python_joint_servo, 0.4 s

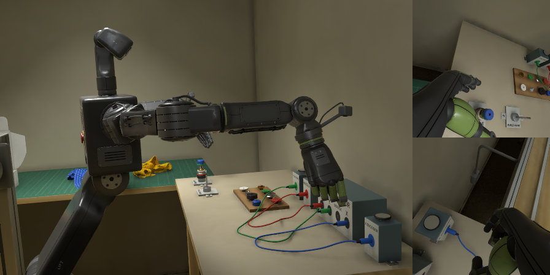R joints 113 77 -114 72 -101 77 -75, 483 -615 164, 37 31 -88, -17 -90 -39, 30, tips 16 16 107, 16 78 108, 7 43 74, -10 41 66, -21 39 59. L joints 56 82 -53 87 127 -69 30, 444 365 194, -24 -83 -51, -88 -3 47, 96, tips 15 12 123, 21 -106 124, 4 -106 125, -13 -107 122, -28 -104 102. Torso joints 434. Base. Camera -111 -1498 471, 30 94 -14, 95 -31 -5
right.servo_j([1.971, 1.343, -1.990, 1.248, -1.759, 1.346, -1.313])
right.gripper.move(0.030)
right.move_thumb(0.016, 0.016, 0.107)
right.move_index(0.016, 0.078, 0.108)
right.move_middle(0.007, 0.043, 0.074)
right.move_ring(-0.010, 0.041, 0.066)
right.move_little(-0.021, 0.039, 0.059)
left.servo_j([0.970, 1.430, -0.922, 1.524, 2.210, -1.211, 0.528])
left.gripper.move(0.096)
left.move_thumb(0.015, 0.012, 0.123)
left.move_index(0.021, -0.106, 0.124)
left.move_middle(0.004, -0.106, 0.125)
left.move_ring(-0.013, -0.107, 0.122)
left.move_little(-0.028, -0.104, 0.102)
torso.move(0.434)
base.move(0.000, 0.000, 0.000)

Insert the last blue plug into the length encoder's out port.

finish()
